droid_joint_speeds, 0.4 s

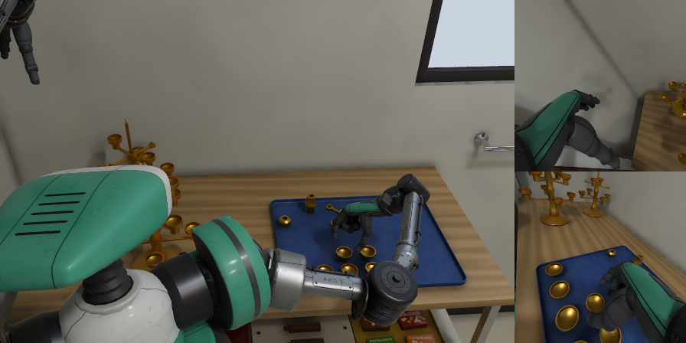R joints 124 130 -101 79 118 -95 -53, 180 -619 72, -10 39 -92, 97 25 0, 37, tips 15 11 124, 15 82 125, 6 44 74, -10 40 66, -22 39 59. L joints 156 -3 -81 41 83 -113 54, 478 -4 587, 11 3 -99, -95 -28 -12, 96, tips 15 12 123, 21 -106 124, 4 -106 125, -13 -107 122, -28 -104 102. Torso joints 188. Base. Camera -484 89 967, 68 -44 -58, -54 -84 1

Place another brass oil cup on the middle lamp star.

[0.00, -0.01, -0.01, -0.01, 0.00, 0.01, 0.00, 0.62, 0.000, 0.000, 0.000, 0.000, 0.000, 0.000, 0.000, 0.000, 0.000, 0.000, 0.000, 0.000, 0.000, 0.000, 0.000, 0.00, 0.00, 0.00, 0.00, 0.00, 0.00, 0.00, 0.00, 0.000, 0.000, 0.000, 0.000, 0.000, 0.000, 0.000, 0.000, 0.000, 0.000, 0.000, 0.000, 0.000, 0.000, 0.000, 0.000, 0.000, 0.000, 0.000]
